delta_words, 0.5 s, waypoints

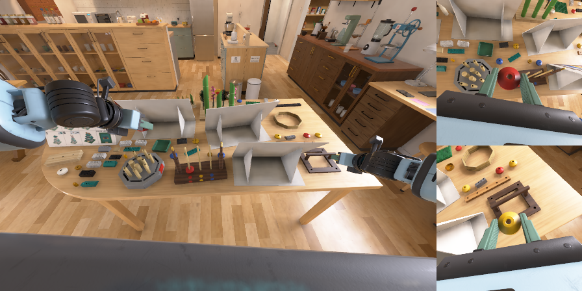R 536 495 410, 19 68 70, 96 0 -26, 42. L -255 303 394, 12 74 66, 98 0 -18, 43. Base. Head 3 45. Camera 671, 0 71 70, 100 0 0

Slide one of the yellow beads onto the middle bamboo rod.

R left 10 up 167 away 1 ccw 4 close 10 L left 1 near 1 close 10 B500500500 E500499
